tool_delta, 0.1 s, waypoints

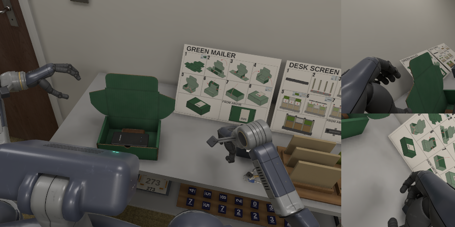R 228 711 587, 7 100 1, -18 0 98, 34, tips 15 13 112, 15 81 113, 6 43 74, -10 40 66, -21 39 60. L -307 582 742, 77 63 12, -51 71 -49, 62, tips 15 -8 124, 21 -85 125, 4 -85 125, -12 -87 122, -28 -88 109. Base. Camera 1568, 4 68 73, 100 -6 0

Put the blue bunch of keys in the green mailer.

R451476503500499501493t501504498i500497499m500500500r500500499l500500500 L499501500500500499501t500500500i500500500m500500500r500500500l500499500 B500500500
